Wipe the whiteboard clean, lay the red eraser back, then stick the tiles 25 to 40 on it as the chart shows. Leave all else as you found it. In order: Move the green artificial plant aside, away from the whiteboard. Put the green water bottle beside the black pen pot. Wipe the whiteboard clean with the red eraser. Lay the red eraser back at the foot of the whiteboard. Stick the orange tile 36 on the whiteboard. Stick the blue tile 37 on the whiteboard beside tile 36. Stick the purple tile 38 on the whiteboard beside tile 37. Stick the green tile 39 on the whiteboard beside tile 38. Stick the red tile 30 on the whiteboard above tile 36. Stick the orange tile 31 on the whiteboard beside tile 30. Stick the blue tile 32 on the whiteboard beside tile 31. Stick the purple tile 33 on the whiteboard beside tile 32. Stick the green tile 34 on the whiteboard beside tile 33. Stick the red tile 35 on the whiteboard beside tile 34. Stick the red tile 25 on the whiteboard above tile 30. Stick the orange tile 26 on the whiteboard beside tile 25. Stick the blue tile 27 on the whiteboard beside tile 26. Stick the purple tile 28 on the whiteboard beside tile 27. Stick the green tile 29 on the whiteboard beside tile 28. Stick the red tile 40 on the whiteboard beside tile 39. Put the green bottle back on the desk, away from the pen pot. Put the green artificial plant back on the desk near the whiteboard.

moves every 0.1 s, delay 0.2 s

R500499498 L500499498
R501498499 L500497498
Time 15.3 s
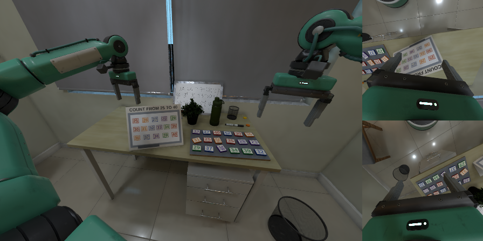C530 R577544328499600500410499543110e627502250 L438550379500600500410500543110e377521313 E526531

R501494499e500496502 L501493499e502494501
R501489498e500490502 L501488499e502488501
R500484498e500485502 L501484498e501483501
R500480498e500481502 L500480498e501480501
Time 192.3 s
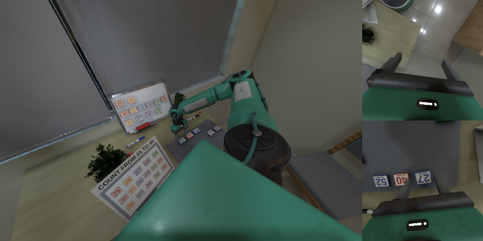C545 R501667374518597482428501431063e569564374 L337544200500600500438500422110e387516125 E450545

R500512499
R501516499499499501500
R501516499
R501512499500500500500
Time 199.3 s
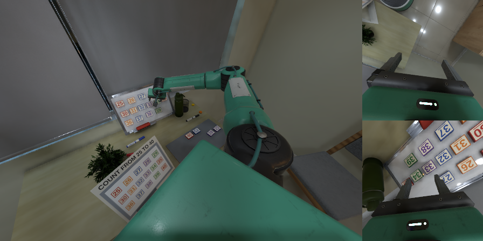C545 R457628424469584545405468494063e564560375 L337544200500600500438500422110e387516125 E450545

R565519477477540506500
R565519477479541504500
R564519477480542501500
R564519477482543500500
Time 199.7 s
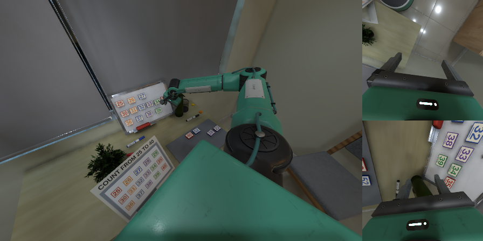C545 R485635415481594528425468558063e582559369 L337544200500600500438500422110e387516125 E450545

R564520478484544498500
R564520478485544496500
R563521478486544493500
R562522479488543492500
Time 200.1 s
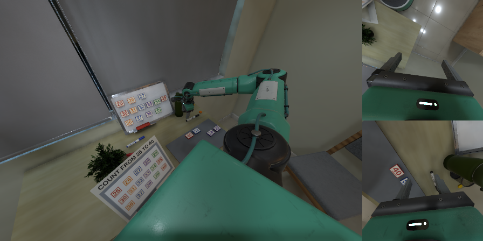C545 R513644406495599511478488597063e595557361 L337544200500600500438500422110e387516125 E450545

R562523479490542490500
R560525479492541488500
R552528482494536488500
R542528486496529490500
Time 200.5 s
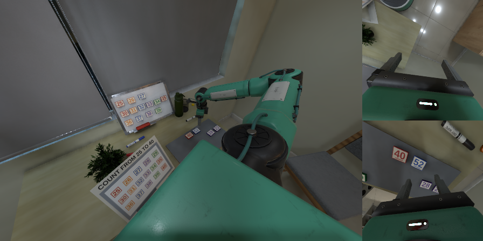C545 R540654398509599492541503591063e602554356 L337544200500600500438500422110e387515125 E450545

R526523491497518493500
R511517495499508497500
R503509498500502499500
R501502499
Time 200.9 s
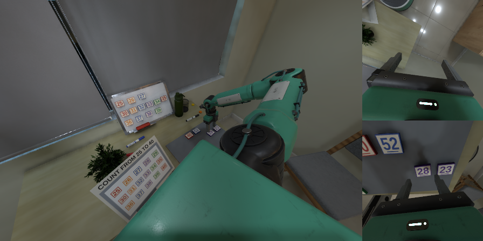C545 R555665393517597481572501570063e601555357 L337544200500600500438500422110e387515125 E450545

hold
hold
hold
hold
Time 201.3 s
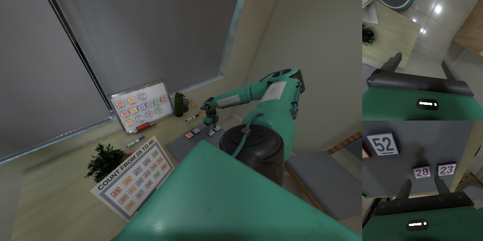C545 R556667393517597481572500569063e601555357 L337544200500600500438500422110e387515125 E450545

R499499499
hold
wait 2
R501504500
R501510500
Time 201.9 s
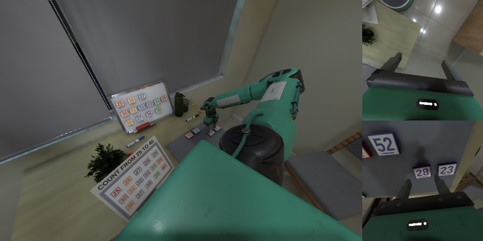C545 R555667393517597481572500569063e601555357 L337544200500600500438500422110e387515125 E450545

R501516500500500499500
R501518499
R501513499
R501506499
